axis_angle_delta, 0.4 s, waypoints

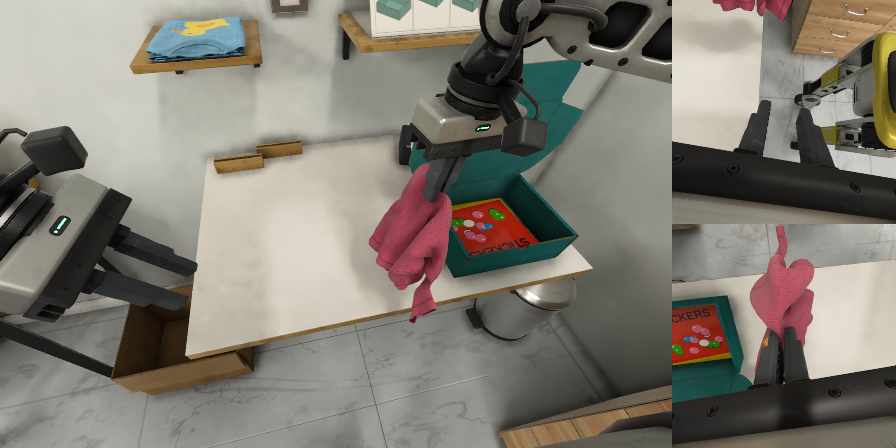R 380 -183 1079, -2 8 -100, -21 97 8, 4. L 284 134 1078, -5 -64 -77, -100 8 0, 29. Base. Head -8 50. Camera 116 -10 1348, 64 -9 -77, -14 -99 0

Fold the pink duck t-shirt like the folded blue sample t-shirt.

right position: -0.1 -0.1 0.0; gripper: 0.1
left position: 0.0 0.0 0.0
base: 0.0 0.0 -9.9
